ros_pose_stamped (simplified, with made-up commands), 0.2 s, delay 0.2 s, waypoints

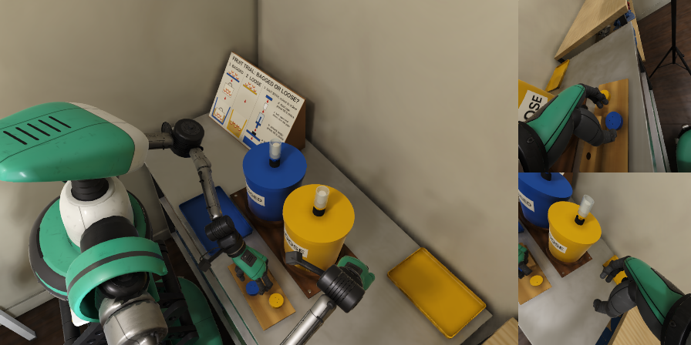R 469 -383 1085, -4 -2 -100, 86 50 -4, 44, tips 15 17 124, 24 76 125, 7 76 125, -10 40 66, -21 39 59. L 342 -183 835, 0 -2 -100, -55 84 -2, 53, tips 15 -13 124, 23 -81 126, 7 -81 125, -10 -40 66, -22 -39 59. Base. Camera 154 -632 1898, 28 59 -76, 90 -43 0
right_pose: {position: {x: 0.4693, y: -0.3833, z: 1.0850}, orientation: {x: -0.499, y: -0.866, z: 0.018, w: 0.012}}
right_gripper: {position: 0.0438}
right_thumb: {thumb_x: 0.0146, thumb_y: 0.0174, thumb_z: 0.1242}
right_index: {index_x: 0.0241, index_y: 0.0761, index_z: 0.1249}
right_middle: {middle_x: 0.0065, middle_y: 0.0763, middle_z: 0.1249}
right_ring: {ring_x: -0.0098, ring_y: 0.0401, ring_z: 0.0657}
right_little: {little_x: -0.0214, little_y: 0.0393, little_z: 0.0593}
left_pose: {position: {x: 0.3424, y: -0.1833, z: 0.8347}, orientation: {x: 0.287, y: -0.958, z: 0.010, w: 0.000}}
left_gripper: {position: 0.0526}
left_thumb: {thumb_x: 0.0146, thumb_y: -0.0131, thumb_z: 0.1242}
left_index: {index_x: 0.0235, index_y: -0.0808, index_z: 0.1256}
left_middle: {middle_x: 0.0066, middle_y: -0.0806, middle_z: 0.1252}
left_ring: {ring_x: -0.0101, ring_y: -0.0401, ring_z: 0.0659}
left_little: {little_x: -0.0216, little_y: -0.0394, little_z: 0.0591}
base: {forward: 0.0000, left: 0.0000, turn_left: 0.000}

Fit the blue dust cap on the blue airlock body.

right_pose: {position: {x: 0.4694, y: -0.3831, z: 1.0852}, orientation: {x: -0.499, y: -0.866, z: 0.018, w: 0.012}}
right_thumb: {thumb_x: 0.0148, thumb_y: 0.0181, thumb_z: 0.1242}
right_index: {index_x: 0.0241, index_y: 0.0760, index_z: 0.1248}
right_middle: {middle_x: 0.0064, middle_y: 0.0756, middle_z: 0.1250}
right_ring: {ring_x: -0.0098, ring_y: 0.0402, ring_z: 0.0652}
right_little: {little_x: -0.0209, little_y: 0.0396, little_z: 0.0586}
left_pose: {position: {x: 0.3472, y: -0.1801, z: 0.8030}, orientation: {x: 0.287, y: -0.958, z: 0.010, w: 0.001}}
left_gripper: {position: 0.0525}
left_thumb: {thumb_x: 0.0147, thumb_y: -0.0134, thumb_z: 0.1240}
left_index: {index_x: 0.0234, index_y: -0.0810, index_z: 0.1256}
left_ring: {ring_x: -0.0102, ring_y: -0.0403, ring_z: 0.0655}
left_little: {little_x: -0.0213, little_y: -0.0395, little_z: 0.0584}
base: {forward: 0.0000, left: 0.0002, turn_left: 0.001}
